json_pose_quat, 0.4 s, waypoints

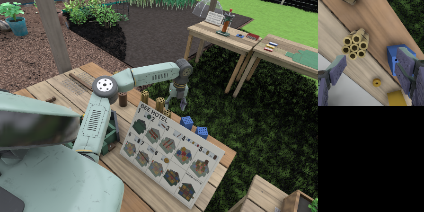R 818 -112 150, -1 0 -100, 56 -83 0, 78. Base. Camera 96 -261 821, 69 23 -68, 40 -91 10
{"arm": {"position": [0.818, -0.112, 0.150], "rotation": [0.001, -0.956, -0.294, 0.004], "gripper": 0.078}, "base": [0.000, 0.000, 0.000]}

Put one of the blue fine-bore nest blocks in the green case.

{"arm": {"position": [0.826, -0.201, 0.137], "rotation": [0.002, -0.933, -0.361, 0.002]}}
